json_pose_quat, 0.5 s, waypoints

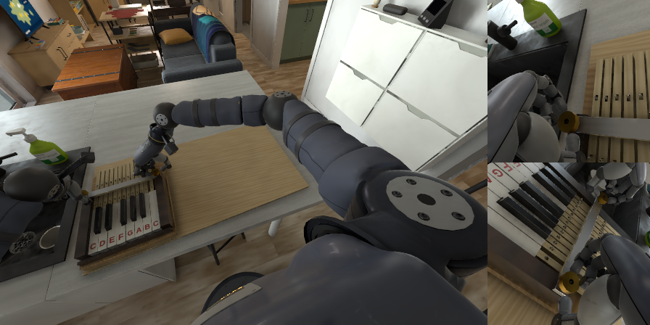R 571 11 986, 0 -1 -100, 14 99 -1, 18, tips 17 23 106, 17 69 108, 6 43 74, -10 40 66, -21 39 60. L 609 228 988, 1 -1 -100, -94 -35 0, 18, tips 17 -23 106, 17 -70 108, 6 -43 74, -10 -41 66, -21 -39 59. Base. Camera 113 -42 1497, 51 -34 -79, -55 -83 0
{"right": {"position": [0.571, 0.011, 0.986], "rotation": [0.000, 0.070, 0.998, -0.005], "gripper": 0.018, "thumb": [0.017, 0.023, 0.106], "index": [0.017, 0.069, 0.108], "middle": [0.006, 0.043, 0.074], "ring": [-0.010, 0.040, 0.066], "little": [-0.021, 0.039, 0.060]}, "left": {"position": [0.609, 0.228, 0.988], "rotation": [0.003, 0.822, -0.569, 0.006], "gripper": 0.018, "thumb": [0.017, -0.023, 0.106], "index": [0.017, -0.070, 0.108], "middle": [0.006, -0.043, 0.074], "ring": [-0.010, -0.041, 0.066], "little": [-0.021, -0.039, 0.059]}, "base": [0.000, 0.000, 0.000]}

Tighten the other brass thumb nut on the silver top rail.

{"right": {"position": [0.571, 0.014, 0.987], "rotation": [-0.001, -0.268, 0.963, -0.002], "gripper": 0.010, "thumb": [0.018, 0.029, 0.106], "index": [0.018, 0.064, 0.108], "ring": [-0.010, 0.040, 0.067]}, "left": {"position": [0.607, 0.227, 0.988], "rotation": [0.002, 0.956, -0.293, 0.001], "gripper": 0.012, "thumb": [0.017, -0.028, 0.106], "index": [0.017, -0.065, 0.107]}, "base": [0.000, 0.000, 0.001]}
